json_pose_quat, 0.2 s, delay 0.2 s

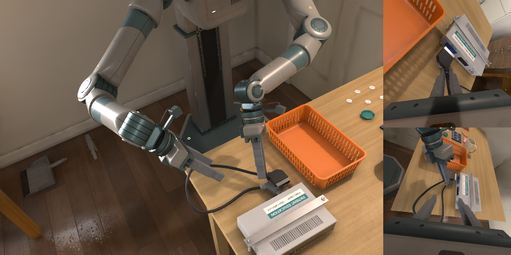R 656 -422 165, 27 57 -78, 96 -8 28, 68. L 685 -272 51, 55 -23 -80, 56 -61 56, 14. Camera 1153 -653 914, -65 25 -72, 49 86 -14
{"right": {"position": [0.656, -0.422, 0.165], "rotation": [0.109, -0.665, -0.668, -0.317], "gripper": 0.068}, "left": {"position": [0.685, -0.272, 0.051], "rotation": [0.228, 0.872, 0.377, 0.216], "gripper": 0.014}}

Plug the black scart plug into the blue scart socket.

{"right": {"position": [0.656, -0.422, 0.166], "rotation": [0.110, -0.664, -0.668, -0.317]}, "left": {"position": [0.686, -0.272, 0.046], "rotation": [0.229, 0.872, 0.376, 0.213], "gripper": 0.000}}
